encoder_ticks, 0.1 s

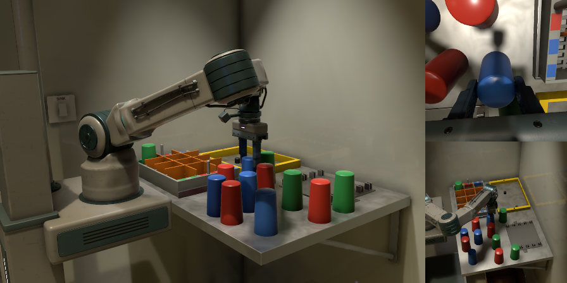R joints -111 -68 -89 122 -70 80 51, 467 -68 91, 0 0 -100, -1 100 0, 48. Torso joints 571. Base. Camera -288 -1002 413, 54 81 -21, 83 -56 -3
786,1271,1041,3432,1246,2957,2623,48,571,0,0,2048

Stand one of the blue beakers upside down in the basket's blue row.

793,1297,1074,3417,1287,2976,2609,43,572,0,0,2048
